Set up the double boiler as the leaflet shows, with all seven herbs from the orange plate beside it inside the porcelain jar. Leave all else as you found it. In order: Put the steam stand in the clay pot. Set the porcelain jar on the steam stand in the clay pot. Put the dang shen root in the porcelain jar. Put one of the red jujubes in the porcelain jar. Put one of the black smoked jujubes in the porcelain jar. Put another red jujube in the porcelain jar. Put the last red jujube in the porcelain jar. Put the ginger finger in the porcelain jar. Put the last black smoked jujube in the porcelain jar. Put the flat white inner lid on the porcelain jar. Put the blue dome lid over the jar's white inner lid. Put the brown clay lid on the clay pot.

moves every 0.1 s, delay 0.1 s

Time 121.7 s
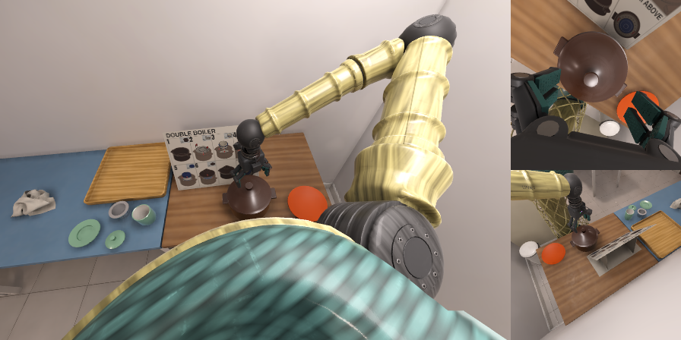C555 R501650356499600500590501544112e610549375 E465554

R538480526e557524463
R539489527e553532463
R531495522e540529470
R521499515
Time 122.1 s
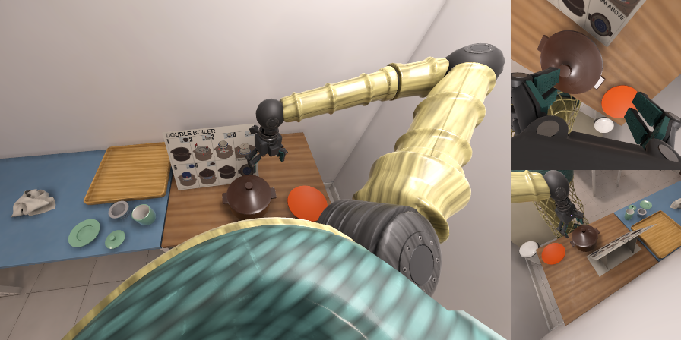C555 R515644365499600499590501544112e632560359 E465554

R510500508
R503500503
hold
hold
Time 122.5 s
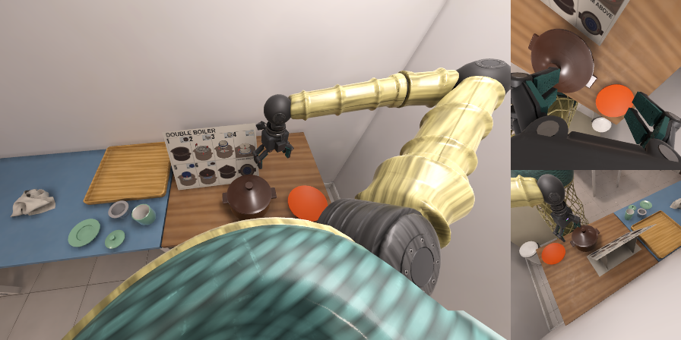C555 R518644367500600500590500544112e636563356 E465554

hold
hold
hold
hold
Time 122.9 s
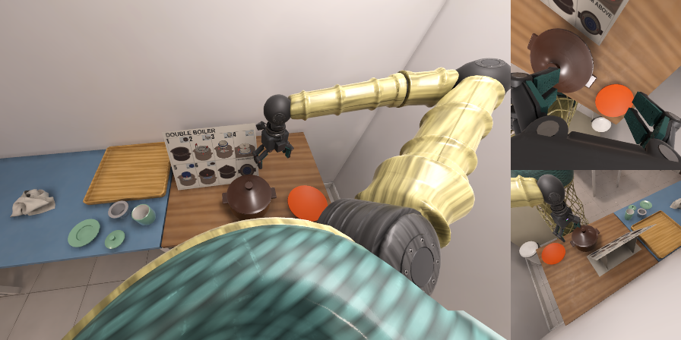C555 R518644367500600500590500544112e635563356 E465554

hold
hold
hold
hold
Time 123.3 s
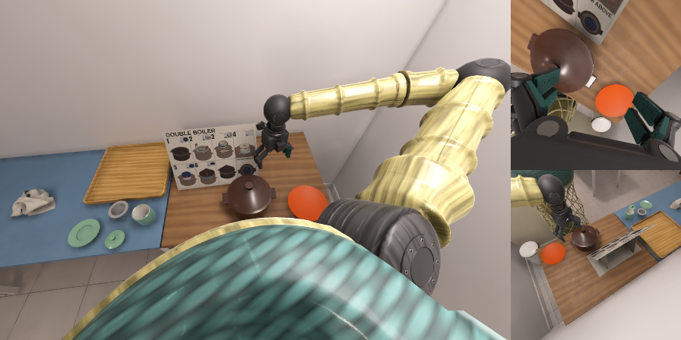C555 R518644367500600500590500544112e635563356 E465554

hold
hold
hold
hold
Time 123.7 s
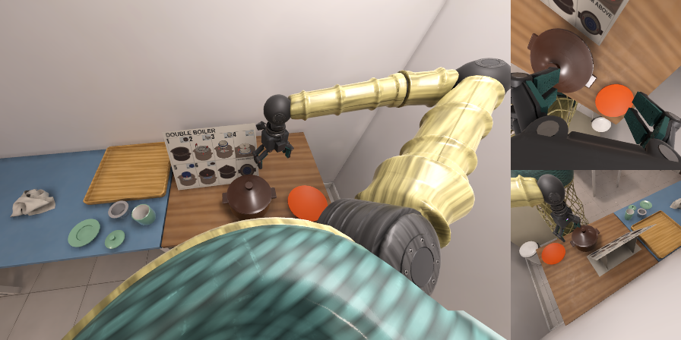C555 R518644367500600500590500544112e635563356 E465554

done
